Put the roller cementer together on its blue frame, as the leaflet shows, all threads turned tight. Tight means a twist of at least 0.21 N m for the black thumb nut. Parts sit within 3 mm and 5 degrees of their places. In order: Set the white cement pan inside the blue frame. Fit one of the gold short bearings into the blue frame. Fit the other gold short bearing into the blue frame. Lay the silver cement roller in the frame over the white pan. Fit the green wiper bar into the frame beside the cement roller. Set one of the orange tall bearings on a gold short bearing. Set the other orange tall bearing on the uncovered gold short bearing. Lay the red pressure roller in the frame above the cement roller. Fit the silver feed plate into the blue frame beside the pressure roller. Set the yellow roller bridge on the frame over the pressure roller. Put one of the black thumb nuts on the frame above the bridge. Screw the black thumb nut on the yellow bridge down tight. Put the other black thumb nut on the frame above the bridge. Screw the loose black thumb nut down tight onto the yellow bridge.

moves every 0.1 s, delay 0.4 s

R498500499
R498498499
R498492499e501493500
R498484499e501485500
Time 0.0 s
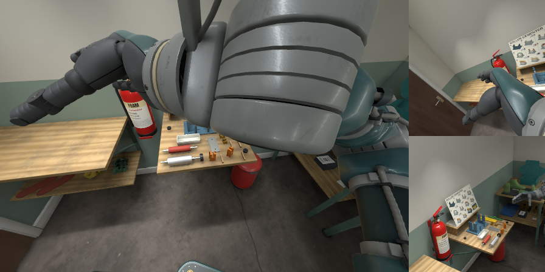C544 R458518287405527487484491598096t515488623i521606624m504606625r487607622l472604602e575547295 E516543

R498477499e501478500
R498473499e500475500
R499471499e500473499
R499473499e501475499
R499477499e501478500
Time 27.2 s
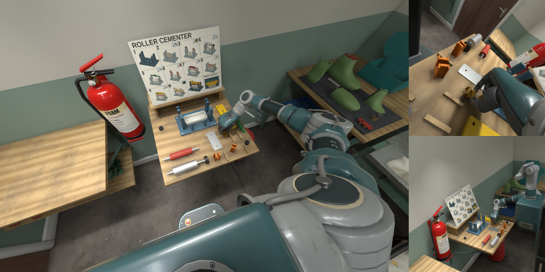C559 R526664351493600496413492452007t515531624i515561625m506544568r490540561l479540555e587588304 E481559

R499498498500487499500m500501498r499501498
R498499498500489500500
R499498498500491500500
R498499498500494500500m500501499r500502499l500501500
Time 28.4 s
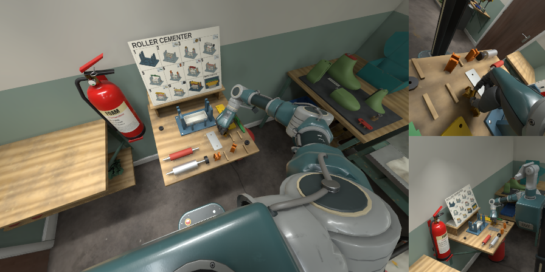C559 R525663350495600494437492422008t515530624i516561625m506545562r490543556l478542551e579588310 E481559

R498501499500503494500
R497502498500504489500
R497502498500503490500
R498502499
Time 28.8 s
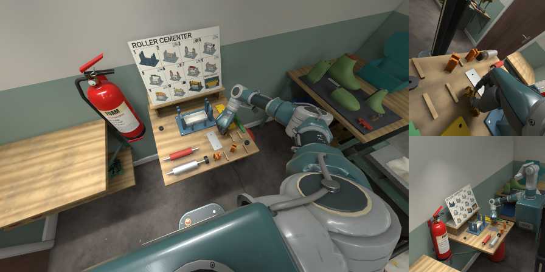C559 R525663350495600494437492423008t516531624i516561625m506545562r490543556l478542551e579588310 E481559

R499504499
R500505498
R500505498
R500504499
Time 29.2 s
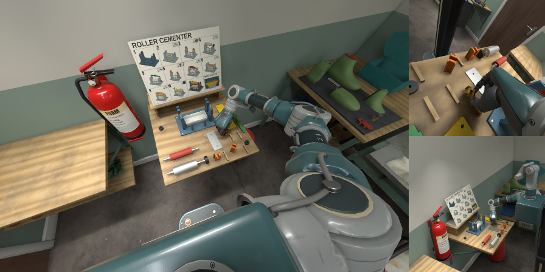C559 R525664350506600494434500425008t516531624i516561625m506545562r490543556l478542551e577588311 E481559

R499502499
hold
hold
hold
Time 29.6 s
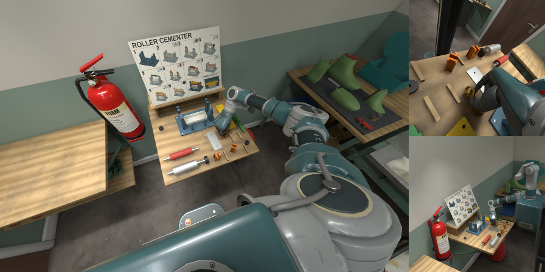C559 R525666350506600494434500425008t516531624i516561625m506545562r490543556l478542551e576589311 E481559

R499500499t501513496i501488496
Rt500504499i500496499
Rt500499500i500501500
Rt500499500
Rt500499500i500502500
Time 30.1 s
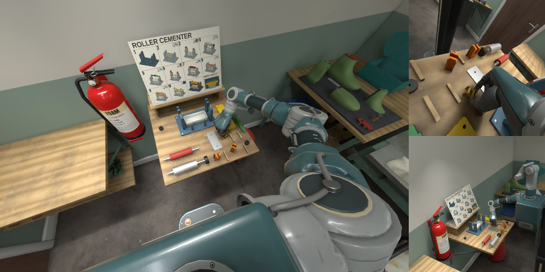C559 R525667350506600494434500425008t516531624i516561625m507545562r490543556l478542551e576589311 E481559

Rt500498500i500502500
Rt500495500i500506500m500500502r500499501l500499501
Ri500505500m500497504r500499502l500500503
Rt500498500m500497506r500498506l500499504
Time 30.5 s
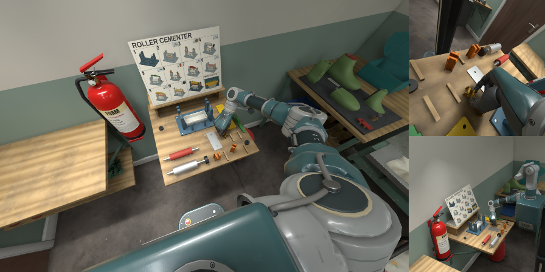C559 R525667350506600494434500425011t516528625i515563626m507545562r490543556l478542551e576589311 E481559

Rm500498508r500499504l501497504
R500498499r500499507l501498505
R500493499m500501504
R500487498m500500502r500499504
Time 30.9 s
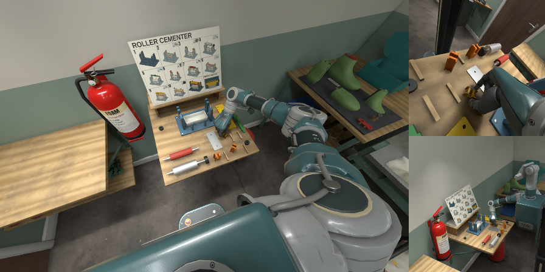C559 R525667350506600494434500425017t515524625i515568626m507544565r490542557l478541553e576589311 E481559

R500485498501500501500m500501502r500500502l500500502
R502486497502499502500
hold
R500496498
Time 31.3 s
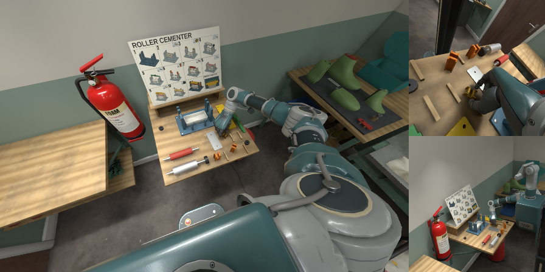C559 R525665350506600494434500425016t516525625i515569626m507543572r490541565l479539558e577588311 E481559

hold
hold
hold
Rt499499500i500502500m500500501
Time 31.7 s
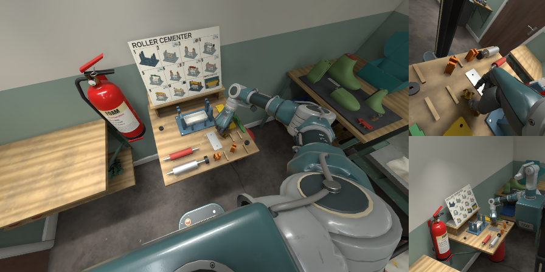C559 R525661350504600496434500425017t516525625i515569626m507543574r490541566l478539560e580587310 E481559

Rt499491501i500511502m499499510r500500503l501500501
Rt499478501i502523501m498511532r499501525l502497513
Rt500471500i502527500m496540548r496526551l499509538
Rt501472498i503522498m498560540r496552552l494539547
Rt501482497i504515497m499553519r498564530l492567528
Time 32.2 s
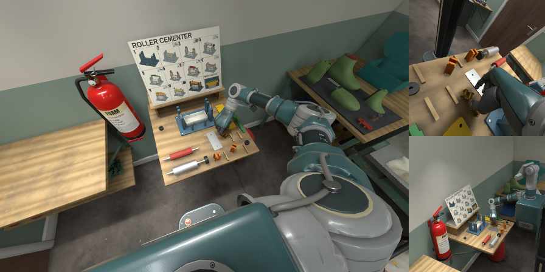C559 R525661350504600496434500425018t515524625i515570626m507543574r490541566l478539560e580587310 E481559

Rl494556506
Rt500497499m501510499l499527495
Ri501503499r501507498l500509495
R501498498501499501500t500506501i501495500m500494500r500497499l500494503
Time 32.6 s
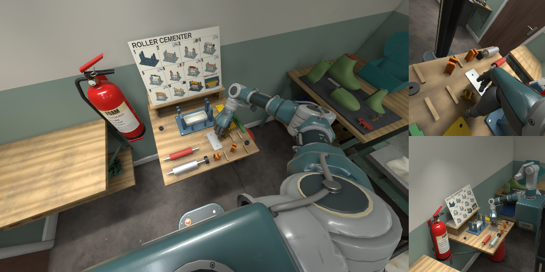C559 R525661350504600496434500425086t515493625i518600626m503588626r486574622l476559606e580587310 E481559

R503495496503498502500t500512501i500490500m500488500r500490499
R505493495503498503500t500516501i500490500m500488500r500489500l500494503
R504493496503498503500t500513500i500494499m500488500r500489500l501494502
R503496497t499512500i500493499m500488500r500488500l501491502
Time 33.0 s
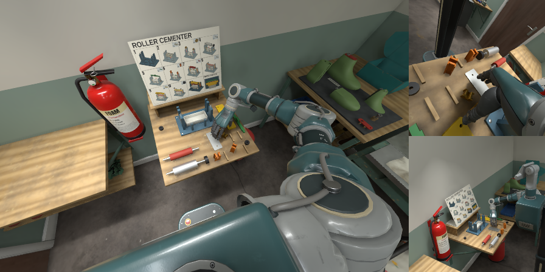C559 R525661350504600496434500425096t515488623i521604625m504606625r488606622l472602603e580587310 E481559

R501498498501499501500t499513500i500489500m500488500r500489500l500487501
Rt500513500i500489500m500488500r500488500l499490500
Rt500511500i500488500m500488500r500488500
Rt500509500i500488500m500488500r500488500l500493499
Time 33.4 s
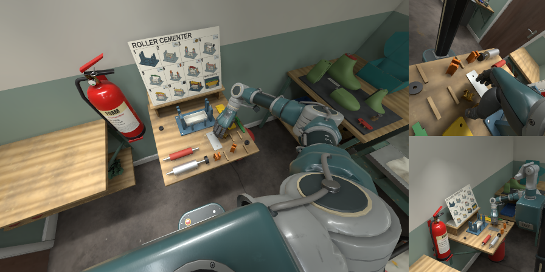C559 R527659349500600500436500423072t515505624i521592626m504591625r488592622l473591608e584585308 E481559

Rt500507500i500489500m500495500r500495500l500496500
Rt500502500i500495500m500495500r500495500l500495500
Rt500499500i500499500m500499500r500497500l500496500
R499501498t500504499i500497499m500497499l500497500
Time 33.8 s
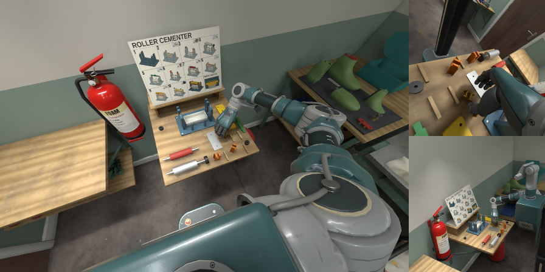C559 R527659349500600500437500422043t515519624i521578626m504576626r488577622l472579609e584585308 E481559

R499507498500501499500t500501500i500498500m500499500r500498500
R498515497500502499500t501506499i500496499m500498499e496504500
R499519498500502500500t500500501i500500501m500500501e494505501
R499518499i500501500
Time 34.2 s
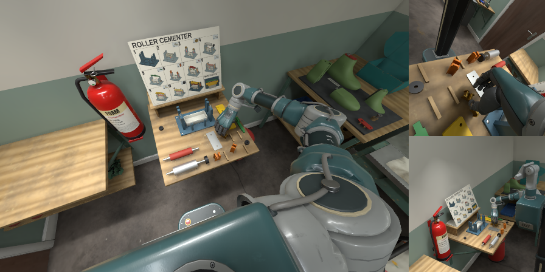C559 R527659349500600500437500422033t515522624i521571626m504570625r488571622l472572609e584585308 E481559

R499515499m500501500
R499512498t500499500
R500506498
hold
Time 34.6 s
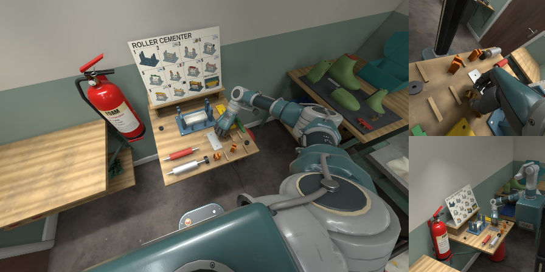C559 R527665348500600500435500424027t515526624i521568625m504569625r488569622l472571609e582587308 E481559

hold
Rt500504500i500498500m500498500r500497500l500497500
Rt500506500i500496500m500496500r500495500l500495500
Rt500506500i500496500m500496500r500495500l500495500
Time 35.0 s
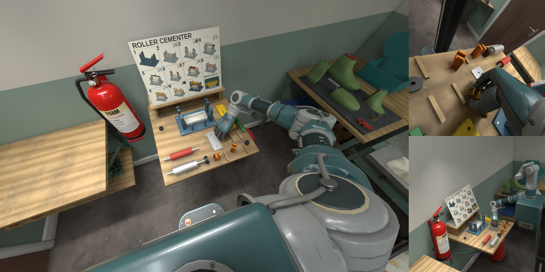C559 R527669348500600500435500424030t515525625i521569625m504569625r488569622l472571609e581589308 E481559

Rt500504500i500496500m500496500r500496500l500495500
Rt500501499i501500500m500500501l500497500
Rt501506498i500497499m500499500r500497500l500496500
Rt501513496i500494498m500498499r500497500
Rt502518495i499491498m500496498
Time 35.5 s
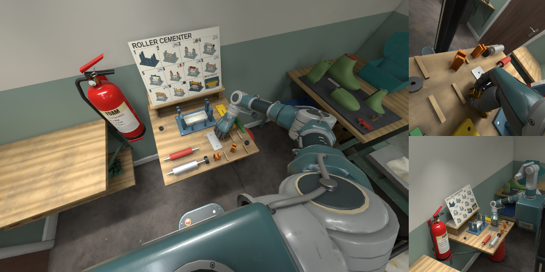C559 R527669348500600500435500424020t515530625i521565625m504565625r488564622l472566609e581589308 E481559

R500498499t501517495m500495498
R499490499i499490497
R499479499t501514495i500489497m500494498r500499500
R499466500500501500500t501512496i500490497
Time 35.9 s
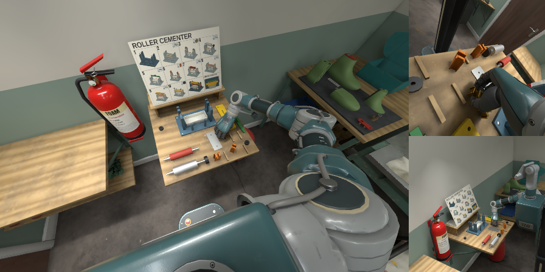C559 R527669348500600500435500424017t515533624i521565625m504565625r488561622l472562609e581589308 E481559

R499456501500502500500t501511496m500495498
R496449505500506500500t501510497i500492498
R493448509500511500500
R489449515500513500500m500496499e503483506
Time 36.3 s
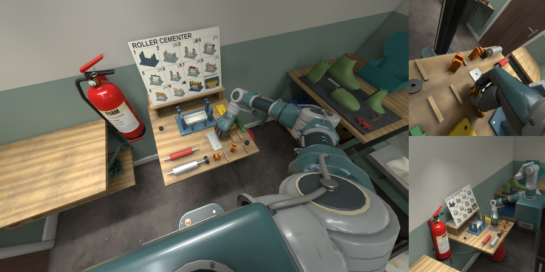C559 R527662348500600500435500424017t515534624i521565625m504565625r488560622l472562609e583586308 E481559

R485453520500513500500t500510497e496485510
R480460528500513500500e487488515
R476468534500514500500i499493498
R473478538500514500500t501509498
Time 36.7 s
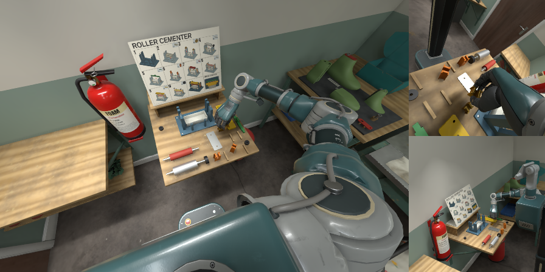C559 R524642352500600500426500433017t515533624i521564625m504565625r488559622l472562609e587579308 E481559

R472488540500513500500
R473500538500512500500i500494498m501497499
R476508534501511500500
R482515526501509500500t500508497
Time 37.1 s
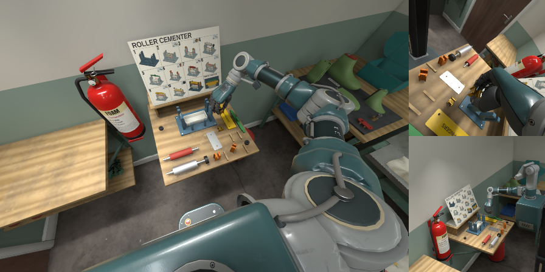C559 R516628366500600500415500448017t515533624i521564625m504565625r488559622l472562609e580575315 E481559

R487518518501506500500t500508498i500495499
R493517509501504500500
R497513504t501509498
R499507500i500494498
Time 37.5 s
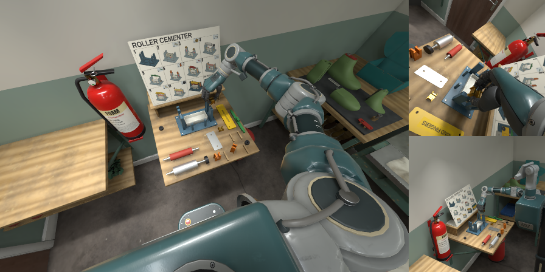C559 R506630380500600499408500462017t515532624i521564625m504565625r488559622l472562609e566577322 E481559

hold
R499499498t501508498i500495499
hold
hold
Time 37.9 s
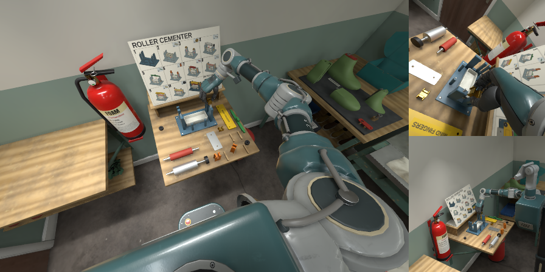C559 R504636383500600500406500465017t515532624i521564625m504565625r488559622l472562609e561579323 E481559

R500499499500500499500t500507498m500498499
R500500499500502498500
R500502500500503498500t500506498i499496498
R500504499t501506498
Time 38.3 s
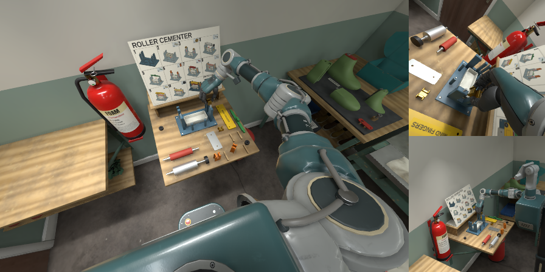C559 R504636383500600500406500465018t515532624i521564626m504565625r488559622l472562609e561579323 E481559

R500505498i499496499
R499505498t501509497i500495499m500497499
R500505498t501512496i500493498m500496499
R499505498i500492498e495499502
